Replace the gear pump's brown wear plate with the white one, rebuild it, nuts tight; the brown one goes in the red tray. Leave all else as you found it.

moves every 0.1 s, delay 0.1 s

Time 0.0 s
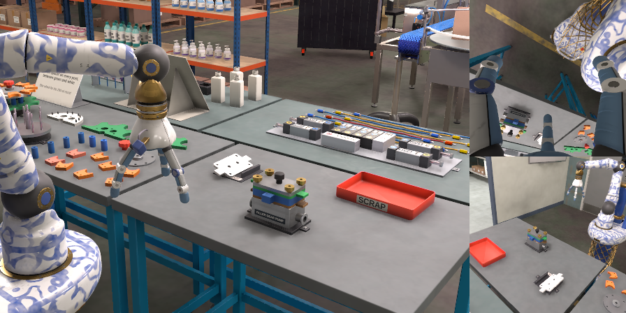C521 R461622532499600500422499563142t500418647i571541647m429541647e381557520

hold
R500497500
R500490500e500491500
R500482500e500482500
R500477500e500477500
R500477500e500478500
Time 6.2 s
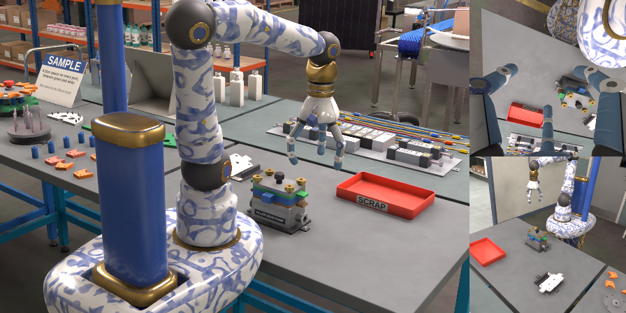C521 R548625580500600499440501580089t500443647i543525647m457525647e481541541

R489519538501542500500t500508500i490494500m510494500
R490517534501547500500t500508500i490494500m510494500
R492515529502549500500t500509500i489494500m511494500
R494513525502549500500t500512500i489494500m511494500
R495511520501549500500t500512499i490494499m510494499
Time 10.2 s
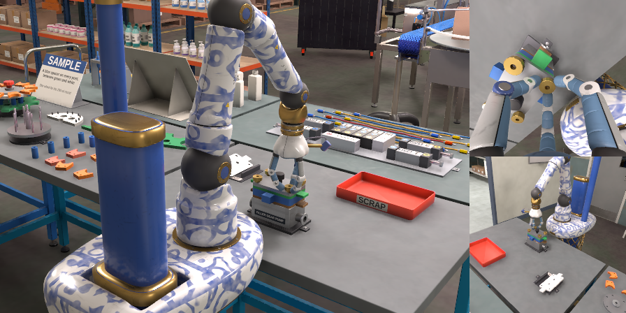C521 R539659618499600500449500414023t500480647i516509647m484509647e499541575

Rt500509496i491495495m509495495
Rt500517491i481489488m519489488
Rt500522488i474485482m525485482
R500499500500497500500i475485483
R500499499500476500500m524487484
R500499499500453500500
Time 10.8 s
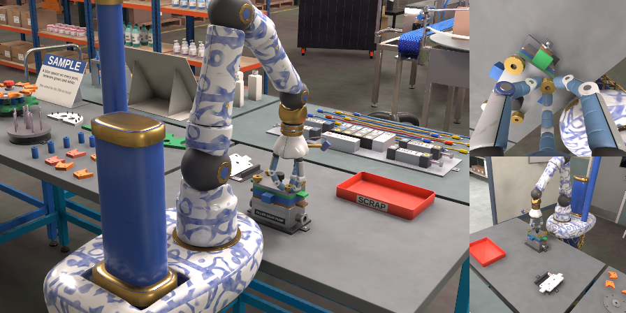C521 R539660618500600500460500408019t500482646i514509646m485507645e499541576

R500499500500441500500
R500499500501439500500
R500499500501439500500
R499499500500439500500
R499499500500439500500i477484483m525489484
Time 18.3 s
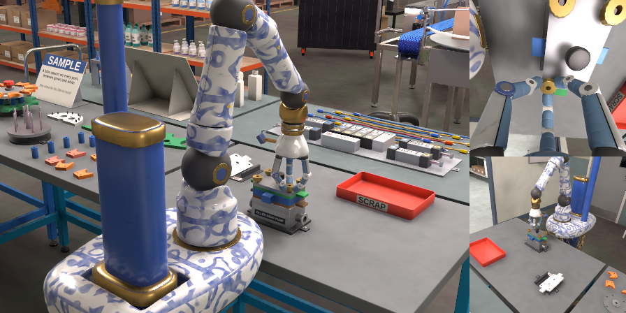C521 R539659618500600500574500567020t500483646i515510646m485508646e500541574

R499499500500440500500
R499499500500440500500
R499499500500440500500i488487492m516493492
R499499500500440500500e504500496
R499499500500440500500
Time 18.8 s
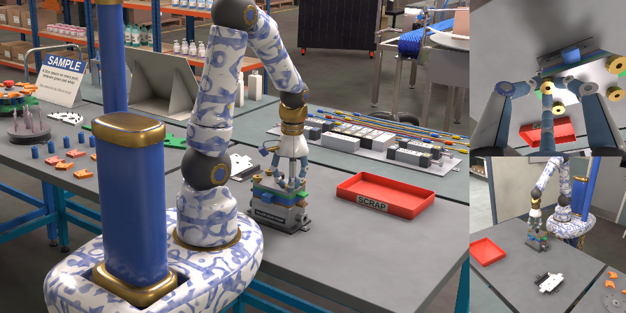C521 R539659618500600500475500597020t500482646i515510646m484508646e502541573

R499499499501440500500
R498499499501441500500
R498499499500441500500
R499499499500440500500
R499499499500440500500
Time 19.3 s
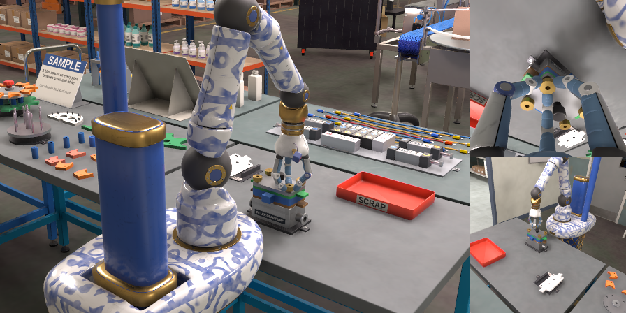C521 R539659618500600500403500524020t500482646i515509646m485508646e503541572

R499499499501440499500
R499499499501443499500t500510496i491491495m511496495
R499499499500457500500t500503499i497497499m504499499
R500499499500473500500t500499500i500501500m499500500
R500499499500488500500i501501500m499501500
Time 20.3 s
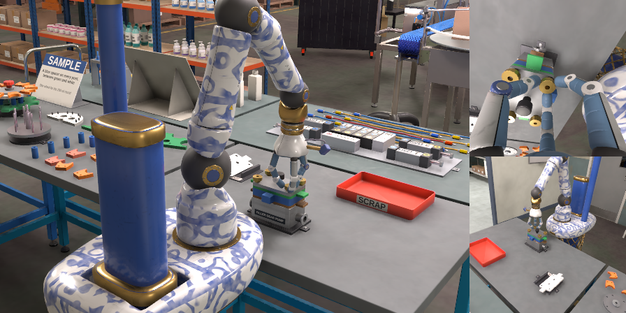C521 R539659618500600500419500442026t500478646i518511645m482509646e503541571

R500498500500547500500
R500498500500558501500m499501500
R500498499499561501500i501500500
R501498500499561501500t500499501i501501501m499502501
R500497500499561500500
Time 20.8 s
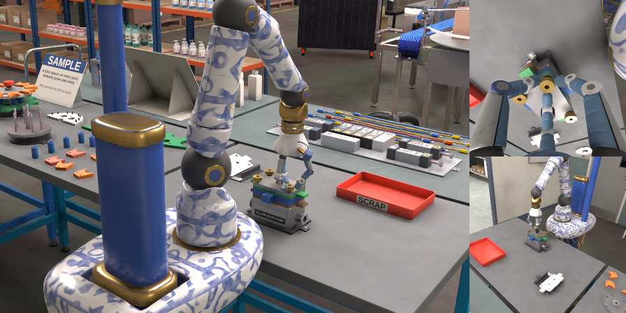C521 R539658618499600500407499536028t500478646i519511646m481510646e502541572

R500497500500561500500t500499500
R500498500500561500500i501500500m499500500
R500498500499561501500
R500498500499561501500
R500499500500561500500
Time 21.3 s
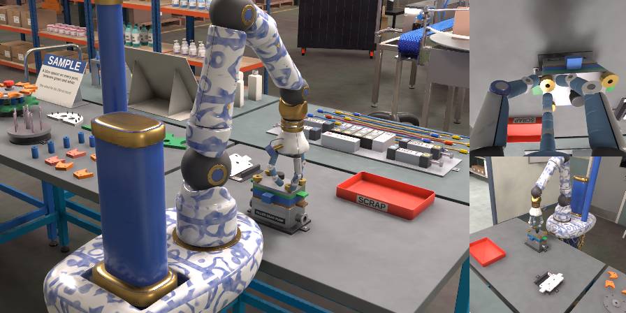C521 R539657618500600500490500599030t500477646i520511646m480511647e500541572

R500500500500561500500
R500500500500561501500
R501499500500561501500
R500499500500561500500
R500500500499561500500
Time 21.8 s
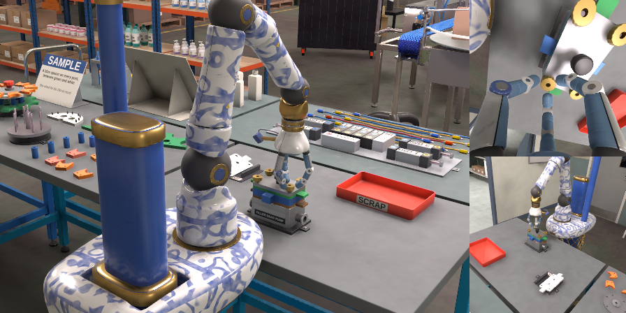C521 R539656618500600500584500554030t500477646i520511646m480511647e499541572

R500500500499562500500
R500500500500562500500
R500501499500561500500
R500502499500561500500
R500502500500561500500
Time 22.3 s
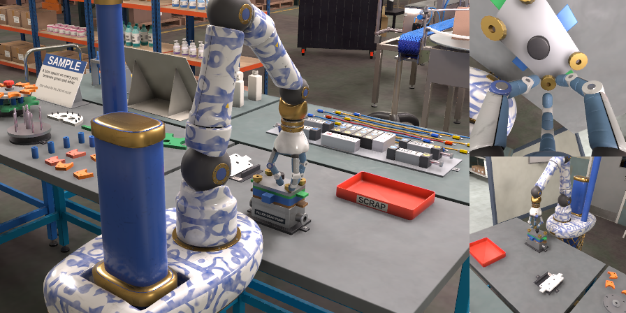C521 R539657618500600500585500448030t500477646i520511646m480511647e499541573

R500502500500561500500
R500502500500561500500
R500502500500561501500
R500502500500561501500
R500502500500558500500t500502500i498499500m503499500
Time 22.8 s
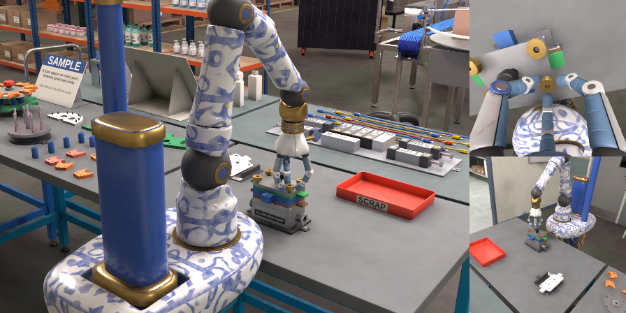C521 R539658618499600501492501400030t500477646i520511646m480511647e499541574

R500502500499544500500t500504500i496498500m505498500
R500501500499526500500t500504500
R500501500500505500500t500505500i496498500m505497500
R500500500500487500500t500499500i496498500
R500500500500466500500t500503499i496498498m504497498
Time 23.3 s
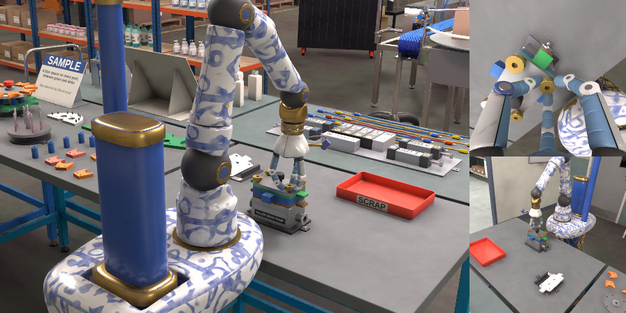C521 R539659618499600500458500409023t500480647i517510647m484509647e499541575

R500500500500449500500t500508496i491494495m511495494
R500500500501440500500t500514493i486490491m516492490
R500500500501439500500i485490491m516492490e503500496
R500499500501439499500t500513494m515492491
R500499500501439499500t500512495
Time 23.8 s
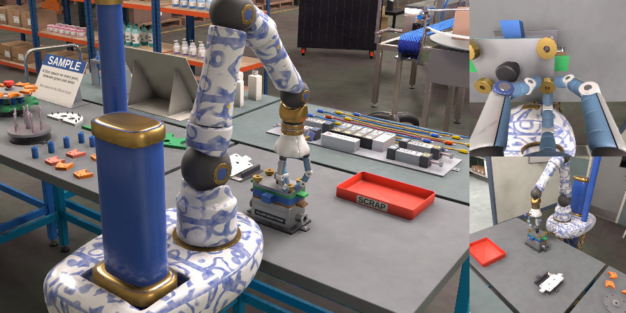C521 R539659618500600500555500417020t500481646i516509646m486508646e500541574

R499499500500438500500
R499499500500439500500
R499499500500439500500
R499499500500439500500
R499499500500439500500
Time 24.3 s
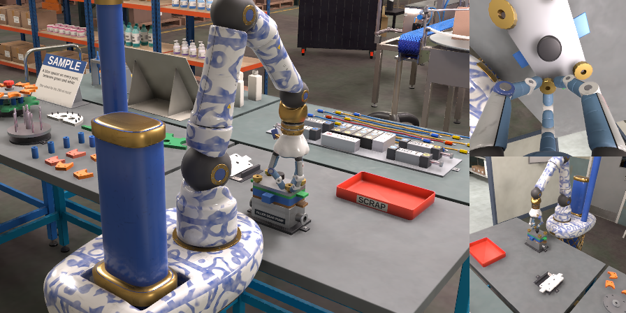C521 R539659618500600500599500513020t500482646i516510646m485509646e501541573

R499499499500439500500
R499499499501439500500
R499499500500439500500i486489491
R500499499500439500500
R500499500500438500500
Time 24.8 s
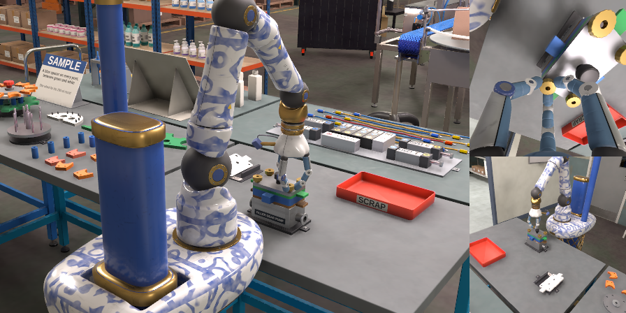C521 R539659618500600500533500594020t500482646i515510646m485509646e501541573

R499499499501438500500
R499499499501439500500
R499499500500439499500
R500499500500439499500
R500499500500439500500
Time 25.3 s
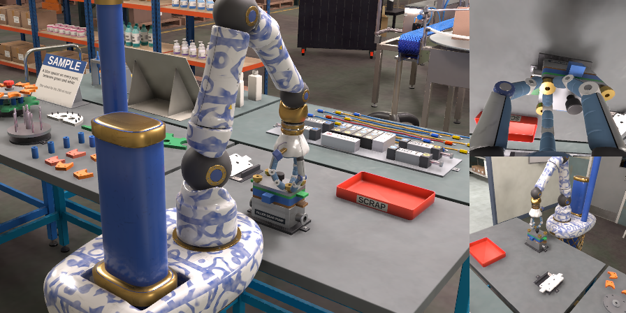C521 R539659618500600500430500571020t500482646i515509645m485509646e502541572

R500499499501439500500
R499498500501439499500
R499498500501439499500
R500498500500439499500
R500497500500442500500i485492493
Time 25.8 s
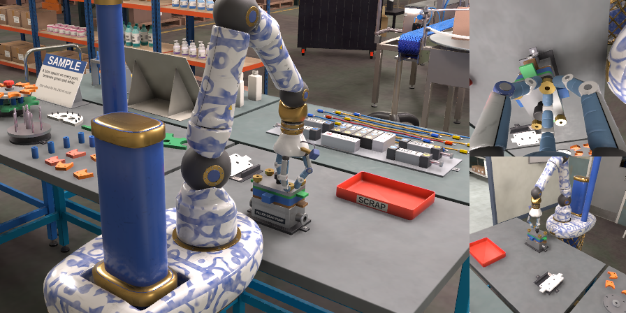C521 R539658618500600500405500469020t500482646i516508645m485509646e502541571

R500498500500463500500
R500499500500486500500
hold
hold
R500493500
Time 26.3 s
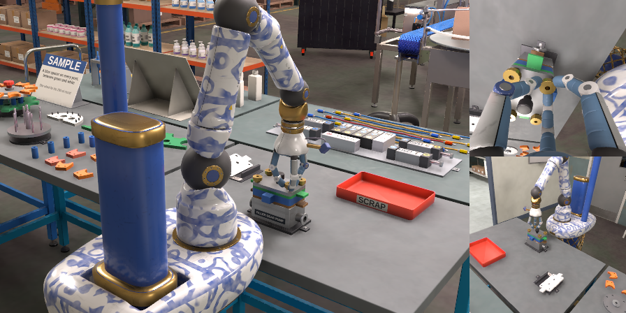C521 R539658618500600500420500440020t500482646i516508646m485509646e502541571

R500486500500503500500
R500481502500511500500
R501482503500519500500
R502486505500519500500i485492492
R502490507500517501500
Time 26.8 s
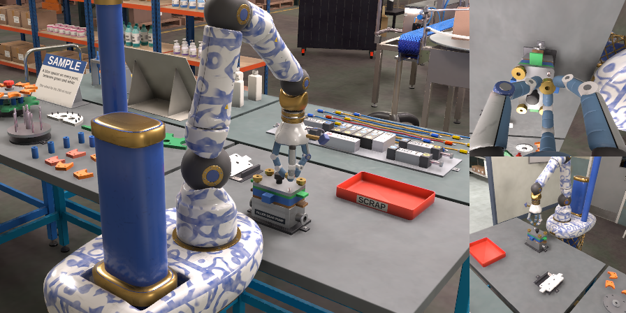C521 R539650619500600500409500458020t500482646i516508646m485509646e497540569

R504491516500523501500
R506491526500532500500
R509496539500542500500e530507514
R511502547500548501500
R513508552500549501500
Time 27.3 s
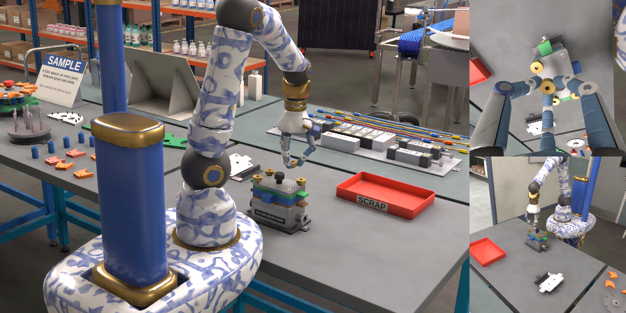C521 R543647635500600500402500520020t500482646i516509646m485509646e509543575

R511512553500546500500i484492491m515491492
R511515552500542500500
R511518551500538500500
R512522550500535500500
R511526548500533499500
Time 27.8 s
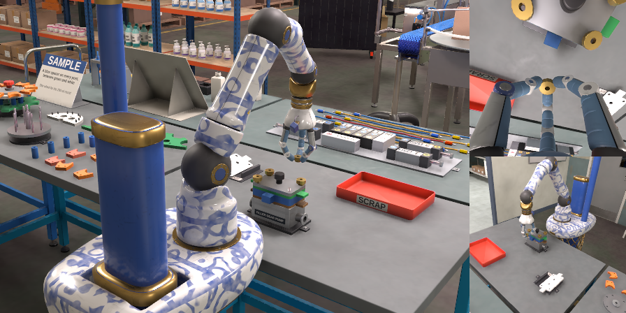C521 R550655662499600499441500581020t500482646i515509646m485508646e523556596

R510530544501531499500
R508533539501529499500
R507532529501524499500
R505528520501519499500
R503520512501513500500
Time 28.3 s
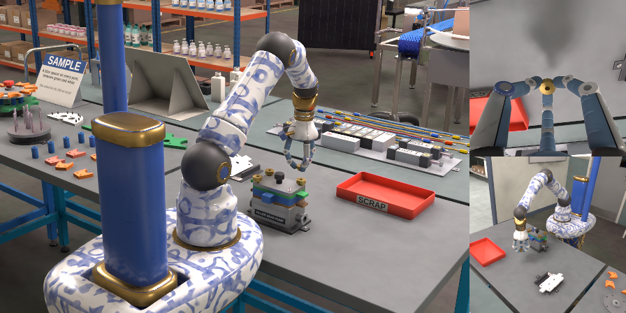C521 R554671680499600499485500599020t500482646i515509646m485508646e527572614

R502516507501510500500
R501522507501512499500
R501529507500515499500
R501527505500514500500
R501520502500511500500
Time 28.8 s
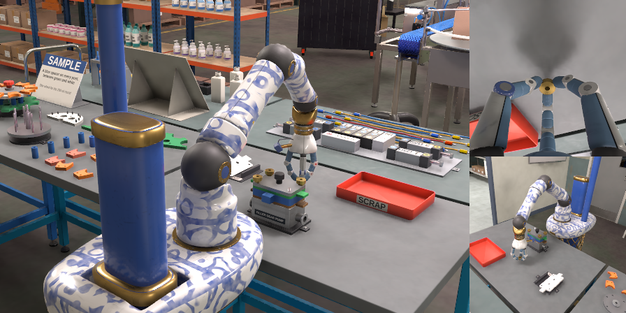C521 R555684684500600500508500600020t500482646i515509646m485508646e527580620

R500510500501506500500
hold
hold
hold
R501500500
R500501500
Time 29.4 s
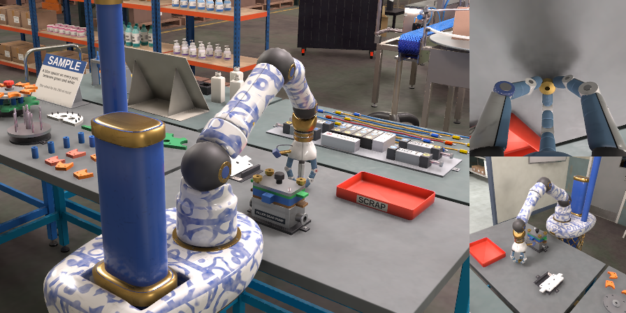C521 R555686684500600501513500599020t500482646i515509646m485508646e528581621

R500503500499500499500
R500504500
R500504500
R500503500
R500503499
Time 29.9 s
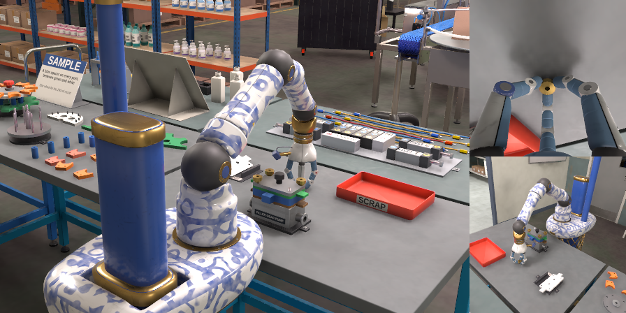C521 R555688684501600500513500599020t500482646i515509646m485508646e527582622

R500500500
R500499500
hold
Ri486492492m517492491
hold
hold
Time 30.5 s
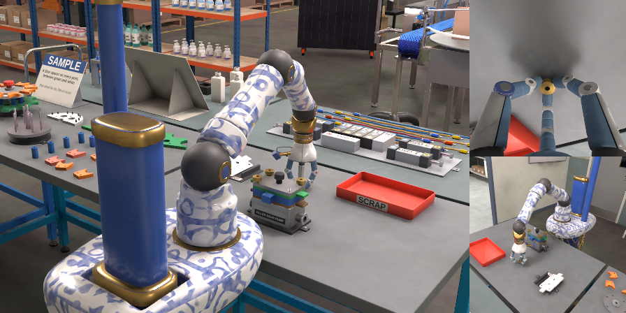C521 R555688684500600500513500599020t500482646i515509646m485509646e527582622

Rt500508497i490494495m512494495
Rt500502499i497498499m503498499
Rt500499500i500501500m499500500
Rt500499500i501501500m499500500
Rt500498500m498501500
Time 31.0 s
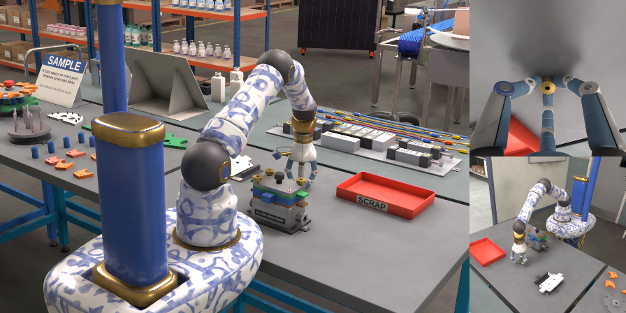C521 R555688684500600500513500599023t500480646i517510646m484509647e527582622

Rt500498500i502501500m498501500
Rt500496500i503502500m496502500
Rt500498500m497502500
Rt500498500i503501500m497502500
Rt500499500i502501500
R500498500
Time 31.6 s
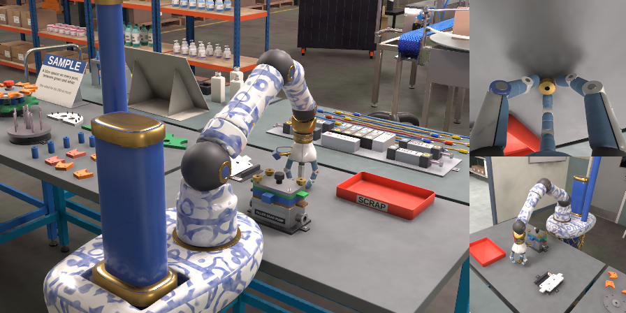C521 R555688684500600500513500599032t500476646i521512646m479512647e527582622

R500493500t500499500
R500485500500502500500
R499477499500510500500
R498470498500519500500
R497463495500531500500
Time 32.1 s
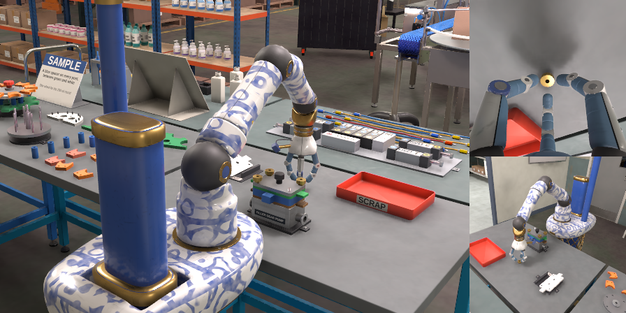C521 R555679684501600500527500596033t500475646i521512646m479512647e525577620

R495459492500539500500
R494465492500535500500
R494475491499527500500
R494483492499520500500
R493485490500520500500
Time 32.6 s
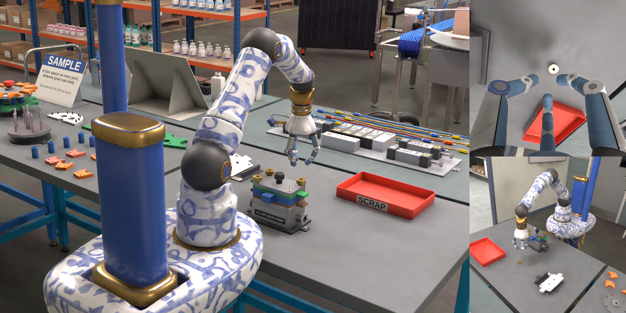C521 R552663680501600500574500568033t500475646i521512646m479512647e517566615

R488481484500529500500
R483478476500539500500
R479479470500547500500
R478483468500552500500
R478488469500554501500
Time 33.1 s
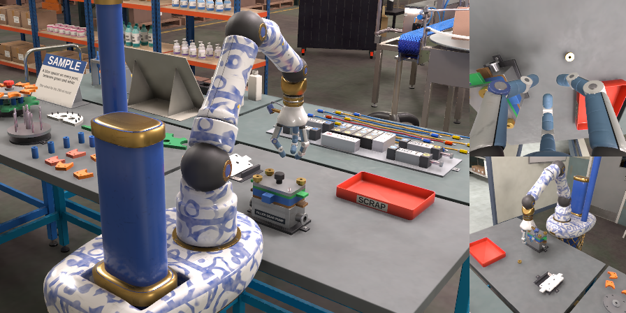C521 R543653667501600501600499502033t500475646i521512646m479512647e505554605

R479491470499554501500
R480493472499554500500
R482495474499554500500
R483498476500555500500
R485500479500553500500
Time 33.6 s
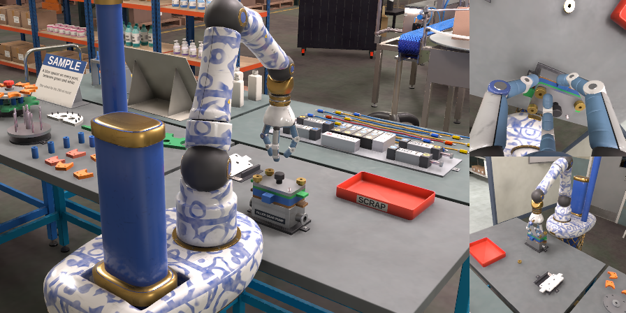C521 R532651653501600500557500418033t500475646i521512646m479512647e495546594

R487502482499549500500
R490504486499542500500
R494505491500530500500
R497505495500520500500
R499505498500515500500
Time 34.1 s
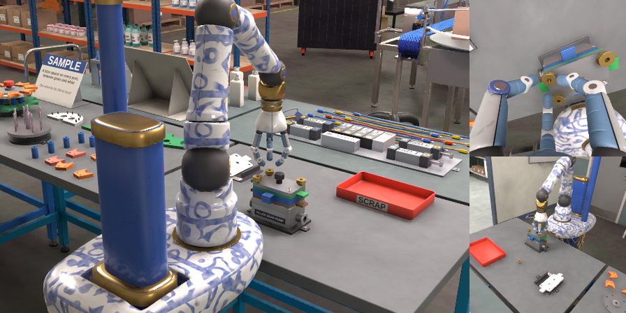C521 R527653646501600500494500400033t500475646i521512646m479512647e491544590

R499505499500513500500
R499503499500508500500
hold
hold
R501500500500500500500
R501503500500504500500
